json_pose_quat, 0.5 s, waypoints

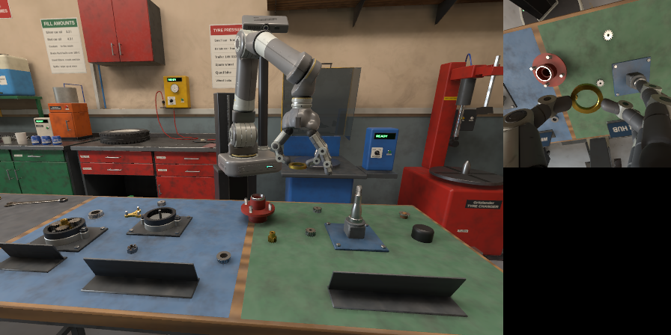R 514 30 1074, -1 -1 -100, 64 76 -1, 47, tips 0 -37 160, 30 95 176, 0 34 161, -30 95 176. Base. Camera 1141 -370 1261, -90 34 -26, 36 93 -1
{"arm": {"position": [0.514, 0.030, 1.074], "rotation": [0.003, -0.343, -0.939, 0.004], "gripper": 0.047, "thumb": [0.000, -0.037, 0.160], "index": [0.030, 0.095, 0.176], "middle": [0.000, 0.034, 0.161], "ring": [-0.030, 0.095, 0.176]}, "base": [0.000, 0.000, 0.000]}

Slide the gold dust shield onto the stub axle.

{"arm": {"position": [0.641, 0.160, 1.061], "rotation": [0.000, -0.342, -0.940, 0.000], "gripper": 0.032, "thumb": [0.000, -0.031, 0.158], "index": [0.030, 0.094, 0.176], "middle": [0.000, 0.025, 0.159], "ring": [-0.030, 0.094, 0.176]}}
